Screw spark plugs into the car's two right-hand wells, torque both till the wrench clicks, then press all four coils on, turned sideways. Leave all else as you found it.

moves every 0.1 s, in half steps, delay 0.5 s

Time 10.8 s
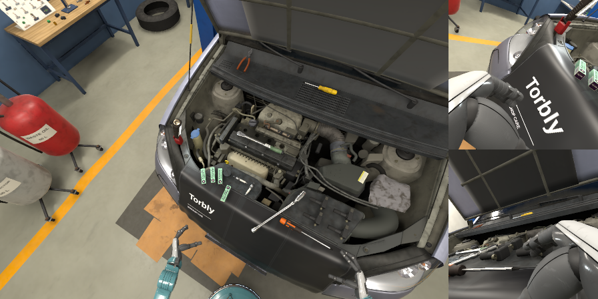C562 R615775251432540561549463579096t515488623i521606624m504606625e602743146 L449776282572542556569470434096t515512623i521394624m504394625e415751168

hold
R497492497
R491478492
R483456483
R476432476
R471416470
R465410467
R465410467
R467412468e516448446
R472426474
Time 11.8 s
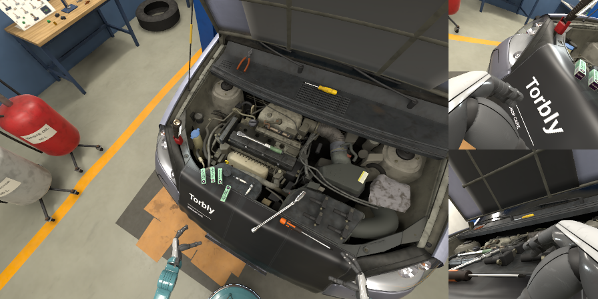C562 R612769248432540561549463579096t515488623i521606624m504606625e603741141 L449776282572542556569470434096t515512623i521394624m504394625e415751168

R480448483
R489472491
hold
R500498500
hold
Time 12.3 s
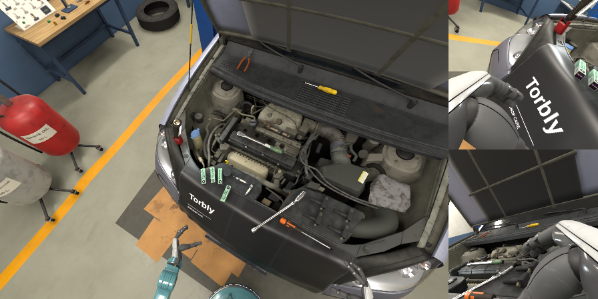C562 R604745240432541561549463579096t515488623i521606624m504606625e610727124 L449776282572542556569470434096t515512623i521394624m504394625e415751168

R500500500
hold
R500498500502500499500
R501498502503502497500
R503496503503502497500e500502500
R501494504506502498500e501500502
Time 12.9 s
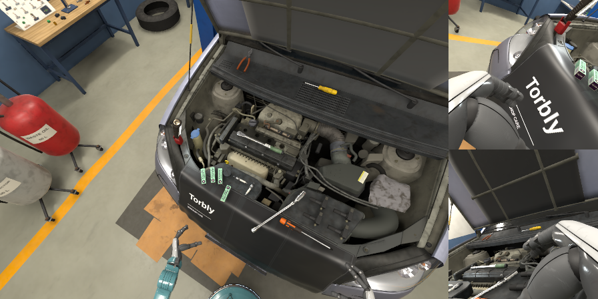C562 R602740238432540561549463579096t515488623i521606624m504606625e611722120 L449776282572542556569470434096t515512623i521394624m504394625e415751168

R501492504507504496500
R504492505509506495500e497502500
R505492506509506492500e500502500
R508494506511508491500e498504501
R508494506511510491500e497504500
R509494508509510489500e497504500
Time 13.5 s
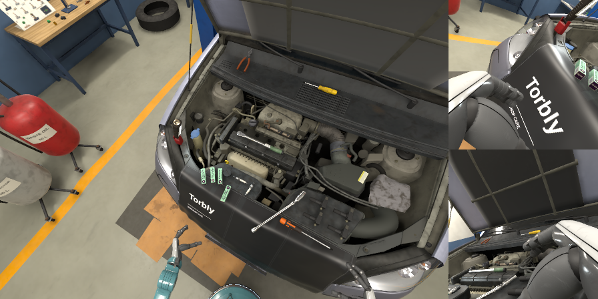C562 R602739239434539564550459577096t515488623i521606624m504606625e611723120 L449776282572542556569470434096t515512623i521394624m504394625e415751168

R509498508506512489500e496506501
R512500508505514488500e496506501
R512504508504514486500e496506501
R514508507501512486500e496506501
R511514506498512486500e496506501
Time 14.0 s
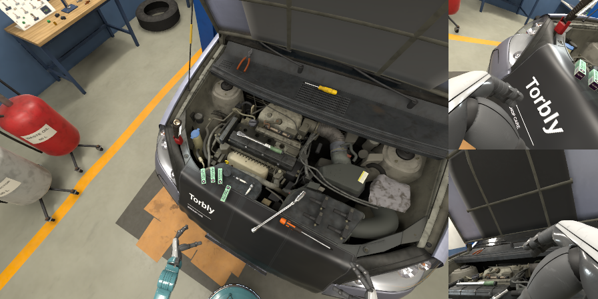C562 R604737241441538572552449569096t515488623i521606624m504606625e610724120 L449776282572542556569470434096t515512623i521394624m504394625e415751168

R510520505495512486500e494508500
R505524503491510484500e494508500
R501526504490508482500e494508500
R496530501488506484500e494508502
R490534501486502483500e493508501
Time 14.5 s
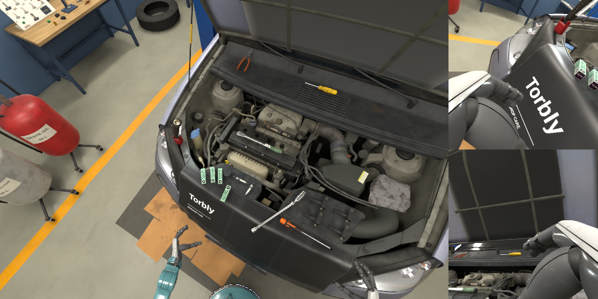C562 R608738243455542579552441561096t515488623i521606624m504606625e609725120 L449776282572542556569471434096t515512623i521394624m504394625e415751168

R483536499483496483500e496506501
R476536497484492485500e496506501
R468534494486488483500e494506500
R464530492488484484500e494506500
R458526492490480485500e496506501
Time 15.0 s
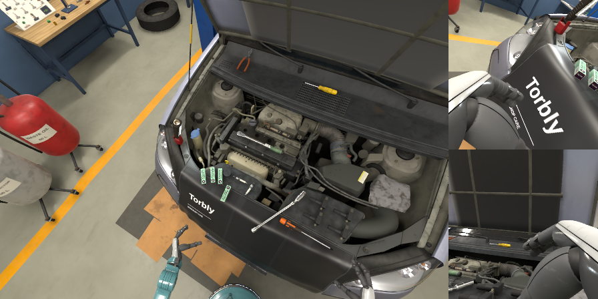C562 R609746244467554578549439563096t515488623i521606624m504606625e608727121 L449776282572542556569470434096t515512623i521394624m504394625e415751168

R452522491492476485500e497506503
R448516492495474486500e497506503
R445510489501472486500e495506504
R445504489504470486500e495506504
R444500488506468489500e495506504
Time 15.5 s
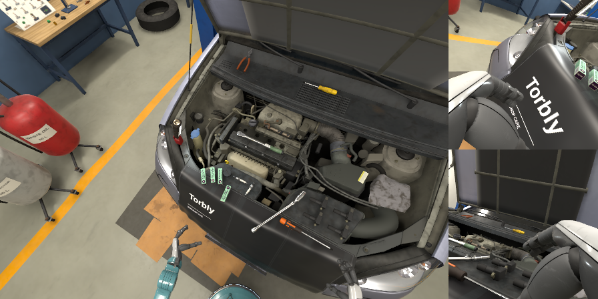C562 R601755242469568567533442575096t515488623i521606624m504606625e606729121 L449776282572542556569470434096t515512623i521394624m504394625e415751168

R444496488509468489500e495506504
R444496485512466489500e495508504
R443494483515466490500e494508505
R446492481519466491500e495508507
R448490479520466493500e497508505
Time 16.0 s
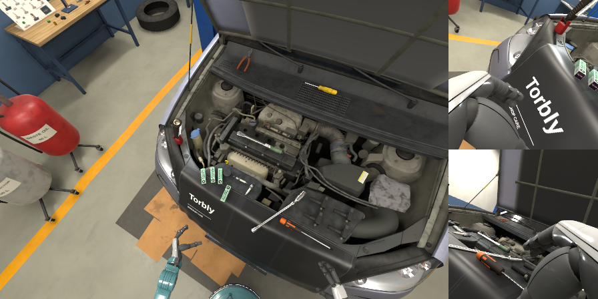C562 R587758239463573558506440580096t515488623i521606624m504606625e605731121 L449776282572542556569470434096t515512623i521394624m504394625e415751168

R453486480522468494500e498508507
R459482480526470496500e498506507
R464482481527474498500e498506507
R470482481526478499500e498506507
R474480483524480500500e498506507
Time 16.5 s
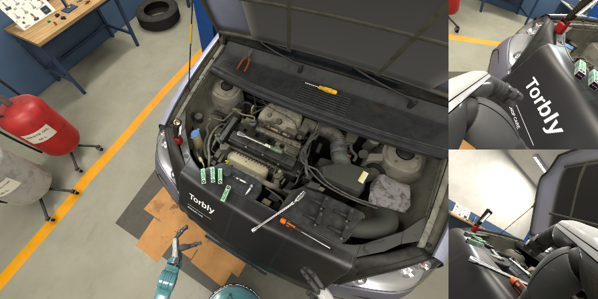C562 R572757234452569554477431568096t515488623i521606624m504606625e604733122 L449776282572542556569470434096t515512623i521394624m504394625e415751168

R480480486521484500500e498504507
R485484489517488501500e498504504
R488488492514492501500e500502503
R492490494511494501500e500502503
R495492497507496502500e500500503
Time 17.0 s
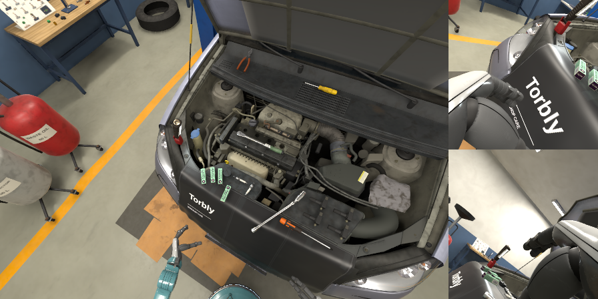C562 R562751229441558556462419544096t515488623i521606624m504606625e603734124 L449776282572542556569470434096t515512623i521394624m504394625e415751168

hold
R500500500
hold
hold
hold
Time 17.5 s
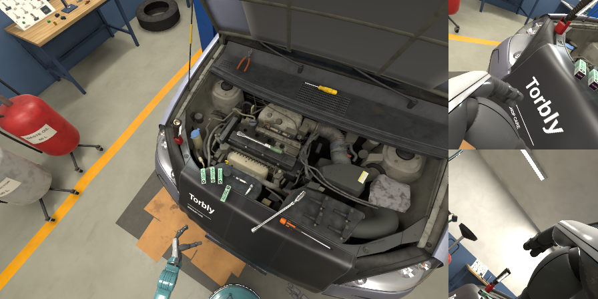C562 R558747227435549558459413528096t515488623i521606624m504606625e603735125 L449776282572542556569470434096t515512623i521394624m504394625e415751168

L503500500
L511496504502502499500
L524492509502504496500
L539488514500508494500
L556482518501512492500
L572474522502514490500
L586466523502518487500e509514550
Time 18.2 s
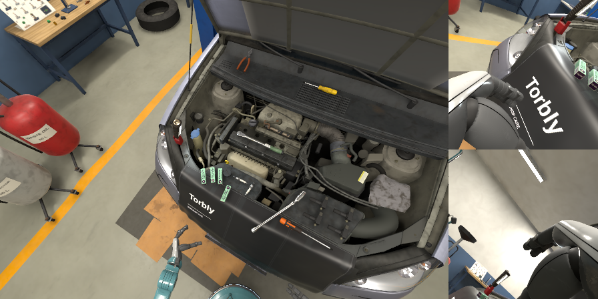C562 R558747227435549558459413528096t515488623i521606624m504606625e603735125 L449776282572542556569470434096t515512623i521394624m504394625e415751168

L601460521502522487500e507512560
L611452520505526488500e511510567
L621444514505530488500e515506575
L627436506505534490500e516502582
L631432497506536495500e520498589
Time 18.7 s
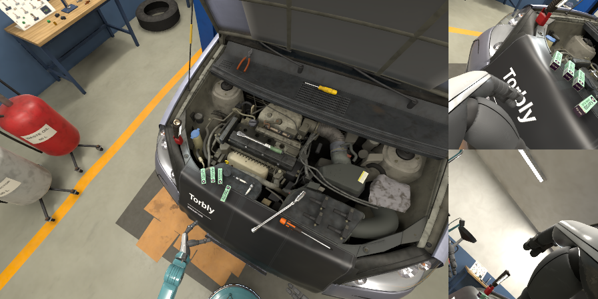C562 R558747227435549558459413528096t515488623i521606624m504606625e603735125 L464771287579536549560467427096t515512623i521394624m504394625e417754175

L631430489507538496500e521490594
L629430477508540501500e522482598
L621434466508542506500e520474602
L613440457509544511500e520466602
L603448450510544515500e520456602
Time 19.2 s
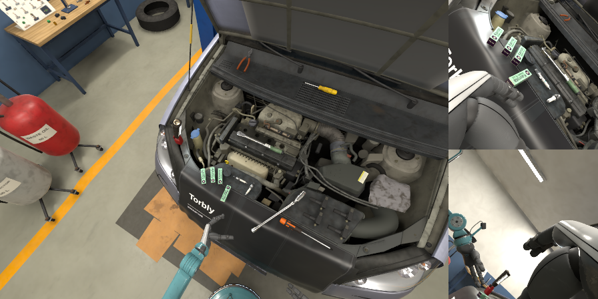C562 R558747227435549558459413528096t515488623i521606624m504606625e603735125 L496756289593525528535465413096t515512623i521394624m504394625e421756193

L589460446513542521500e519446600
L573474447514538528500e518438596
L556486451515534532500e517430592
L537498460518530535500e513422584
L519508470519526540500e511418576
